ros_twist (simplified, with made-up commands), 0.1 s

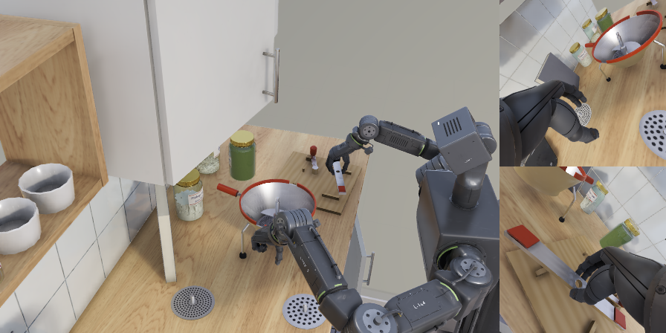R 340 -507 94, 0 0 -100, 99 11 0, 21, tips 13 18 105, 21 52 106, 5 52 106, -8 35 48, -18 35 43. L 532 97 242, 1 0 -100, -71 71 0, 50, tips 13 -8 105, 20 -70 105, 5 -71 105, -9 -34 56, -18 -33 50. Base. Camera 458 1158 1268, 10 -81 -58, -99 -12 0

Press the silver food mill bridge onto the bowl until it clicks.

right_twist: {linear: {x: 0.117, y: 0.080, z: 0.148}, angular: {x: 0.01, y: -0.07, z: -0.20}}
right_gripper: {position: 0.006}
right_thumb: {thumb_x: 0.000, thumb_y: 0.000, thumb_z: 0.000}
right_index: {index_x: 0.000, index_y: 0.000, index_z: 0.000}
right_middle: {middle_x: 0.000, middle_y: 0.000, middle_z: 0.000}
right_ring: {ring_x: -0.009, ring_y: 0.017, ring_z: -0.015}
right_little: {little_x: 0.000, little_y: 0.000, little_z: 0.000}
left_twist: {linear: {x: 0.000, y: 0.000, z: 0.000}, angular: {x: 0.00, y: 0.00, z: 0.00}}
left_gripper: {position: 0.050}
left_thumb: {thumb_x: 0.000, thumb_y: 0.000, thumb_z: 0.000}
left_index: {index_x: 0.000, index_y: 0.000, index_z: 0.000}
left_middle: {middle_x: 0.000, middle_y: 0.000, middle_z: 0.000}
left_ring: {ring_x: 0.000, ring_y: 0.000, ring_z: 0.000}
left_little: {little_x: 0.000, little_y: 0.000, little_z: 0.000}
cmd_vel: {linear: {x: 0.000, y: 0.000}, angular: {z: 0.00}}
